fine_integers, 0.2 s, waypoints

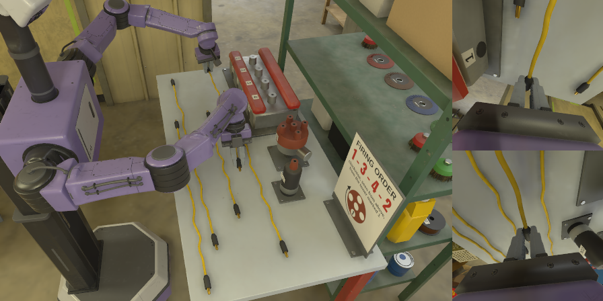R 567 -44 72, 8 -28 -96, 100 -1 8, 15. L 523 502 71, 3 30 -95, -98 -17 -8, 15. Base. Camera 416 -791 935, 10 68 -73, 99 -14 1
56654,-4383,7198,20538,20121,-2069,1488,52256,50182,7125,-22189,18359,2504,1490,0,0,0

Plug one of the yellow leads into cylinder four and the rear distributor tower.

56482,-4639,12214,22335,19340,369,0,52080,49769,12132,-23848,17199,0,0,-4,0,5
